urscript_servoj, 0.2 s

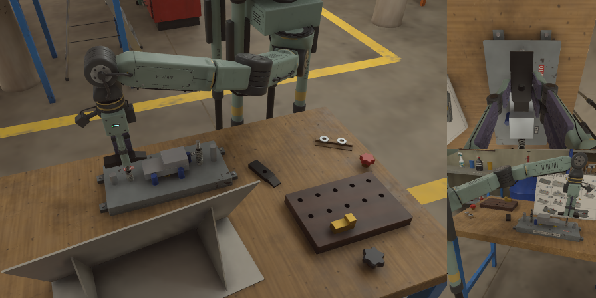R joints 41 108 86 53 77 104 -3, 462 -598 121, 0 0 -100, -100 5 0, 32. Torso joints 559. Base. Camera 1218 -601 731, -72 26 -65, 36 93 -2
servoj([0.7098, 1.8890, 1.5025, 0.9228, 1.3519, 1.8164, -0.0531])
rq_move(188)
set_torso([0.559])
set_base([0.000, 0.000, 0.0000])

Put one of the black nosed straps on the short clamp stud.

servoj([0.7056, 1.8795, 1.5047, 0.9400, 1.3543, 1.8053, -0.0649])
rq_move(213)
set_base([0.000, 0.000, -0.0005])
